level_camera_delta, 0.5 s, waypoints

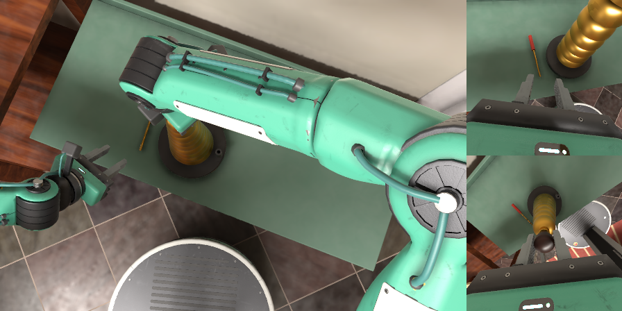R -95 736 183, 0 100 0, 68 0 -74, 32. L -254 925 129, 40 77 50, 78 0 -63, 38. Base. Camera 1081, 1 99 14, 100 -1 0

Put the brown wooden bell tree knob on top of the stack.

R500500500500591501468 L500500500 B500500500
